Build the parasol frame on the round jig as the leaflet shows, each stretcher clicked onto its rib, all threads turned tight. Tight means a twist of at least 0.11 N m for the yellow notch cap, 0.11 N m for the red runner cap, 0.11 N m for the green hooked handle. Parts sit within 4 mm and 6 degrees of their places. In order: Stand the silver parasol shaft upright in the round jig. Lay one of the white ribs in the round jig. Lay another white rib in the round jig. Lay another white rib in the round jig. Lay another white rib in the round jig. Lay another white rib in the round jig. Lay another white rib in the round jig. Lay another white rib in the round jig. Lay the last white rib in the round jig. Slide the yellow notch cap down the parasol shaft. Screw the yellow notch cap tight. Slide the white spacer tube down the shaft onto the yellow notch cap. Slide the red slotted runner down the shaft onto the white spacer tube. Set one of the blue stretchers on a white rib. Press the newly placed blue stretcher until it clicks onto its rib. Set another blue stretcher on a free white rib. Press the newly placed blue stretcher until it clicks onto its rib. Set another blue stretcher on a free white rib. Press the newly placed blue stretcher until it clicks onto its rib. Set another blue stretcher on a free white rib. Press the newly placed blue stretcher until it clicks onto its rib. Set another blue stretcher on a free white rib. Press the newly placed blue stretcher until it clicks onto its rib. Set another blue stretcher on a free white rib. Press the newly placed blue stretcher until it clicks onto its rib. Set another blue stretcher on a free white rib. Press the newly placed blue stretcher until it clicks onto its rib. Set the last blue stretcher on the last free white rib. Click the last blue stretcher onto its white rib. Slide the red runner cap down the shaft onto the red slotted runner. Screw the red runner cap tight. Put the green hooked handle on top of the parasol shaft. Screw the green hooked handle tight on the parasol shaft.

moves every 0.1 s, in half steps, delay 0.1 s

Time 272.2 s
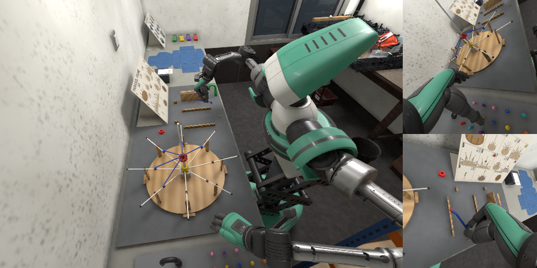C547 R503656458528594481427534559000t515537625i517551625m507544568r490541561l478540555e557623519 L523664297500600500568500427096t515512623i521394624m504394625r488393622l472396602e620610273

R519490360516538507500e364410398
R518496356518536508500e370404362
R514500358523534508500e390404337
R510504363524534506500e417418318
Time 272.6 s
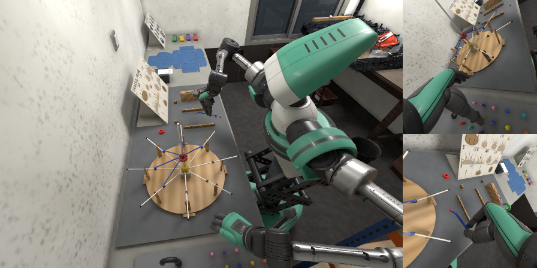C547 R506655428517597484444523580000t515537625i517551625m507544568r490541561l478540555e530604498 L523664297500600500568500427096t515512623i521394624m504394625r488393622l472396602e620610273

R503514364523536504500e439446307
R494522363523538504500e456478303
R483536365520538503500e471510314
R473548373515538501500
